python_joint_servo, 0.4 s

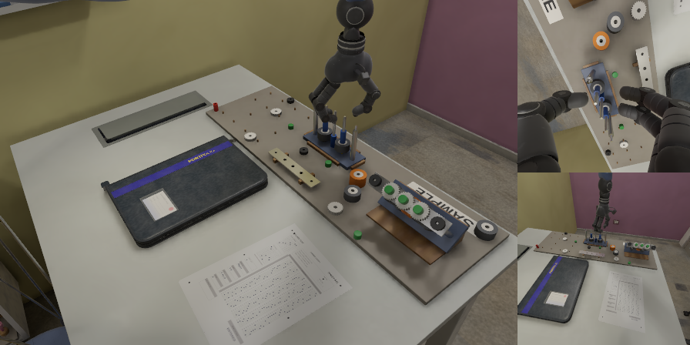R joints 91 78 -108 85 -74 2 -21, 630 -775 157, 0 2 -100, -47 88 2, 46, tips 0 -35 159, 15 33 160, -15 34 160. Torso joints 792. Base. Camera -230 -836 705, 72 25 -65, 27 -96 -7
arm.servo_j([1.594, 1.370, -1.878, 1.484, -1.285, 0.041, -0.372])
arm.gripper.move(0.046)
arm.move_thumb(0.000, -0.035, 0.159)
arm.move_index(0.015, 0.033, 0.160)
arm.move_middle(-0.015, 0.034, 0.160)
torso.move(0.792)
base.move(0.000, 0.000, 0.000)

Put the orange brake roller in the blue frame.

arm.servo_j([1.497, 1.437, -1.878, 1.482, -1.193, 0.037, -0.168])
arm.move_thumb(0.000, -0.036, 0.159)
arm.move_index(0.015, 0.032, 0.160)
